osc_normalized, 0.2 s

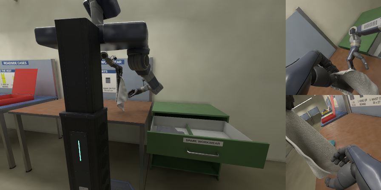R 494 -44 998, -76 45 -47, 51 86 0, 44, tips 15 17 124, 21 76 125, 4 76 125, -13 77 122, -27 79 109. L 456 41 1188, 17 -10 -98, -84 50 -20, 0, tips 15 -38 126, 21 -53 126, 4 -53 125, -13 -47 121, -28 -49 109. Base. Camera -540 -328 1199, 97 14 -18, 15 -99 1

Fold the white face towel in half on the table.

[-0.032, 0.034, -0.043, 0.001, 0.002, -0.013, 0.09, 0.000, 0.000, 0.000, 0.000, 0.000, 0.000, 0.000, 0.000, 0.000, 0.000, 0.000, 0.000, 0.000, 0.000, 0.000, 0.000, 0.000, 0.000, 0.000, 0.000, 0.000, 1.00, 0.000, 0.000, 0.000, 0.000, 0.000, 0.000, 0.000, 0.000, 0.000, 0.000, 0.000, 0.000, 0.000, 0.000, 0.000, 0.000, 0.000, 0.000]
